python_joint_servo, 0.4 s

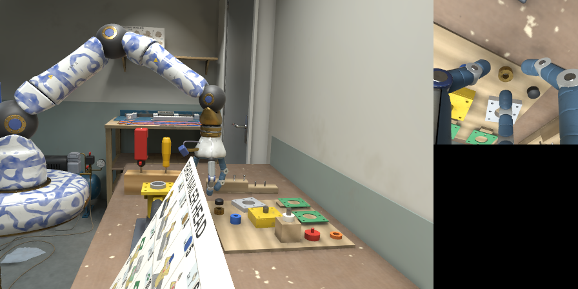R joints -24 44 -38 89 30 58 -114, 574 -17 96, -1 0 -100, -1 100 0, 43, tips 0 -29 147, 26 15 147, -25 15 147. Torso joints 573. Base. Camera 455 -981 400, 14 97 -18, 99 -14 3
arm.servo_j([-0.412, 0.771, -0.666, 1.554, 0.529, 1.014, -1.982])
arm.gripper.move(0.043)
arm.move_thumb(0.000, -0.029, 0.147)
arm.move_index(0.026, 0.015, 0.147)
arm.move_middle(-0.025, 0.015, 0.147)
torso.move(0.573)
base.move(0.000, 0.000, 0.000)

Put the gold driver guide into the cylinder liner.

arm.servo_j([-0.394, 0.928, -0.633, 1.409, 0.599, 1.000, -1.949])
arm.move_thumb(0.000, -0.030, 0.146)
arm.move_index(0.025, 0.015, 0.147)
arm.move_middle(-0.026, 0.015, 0.146)
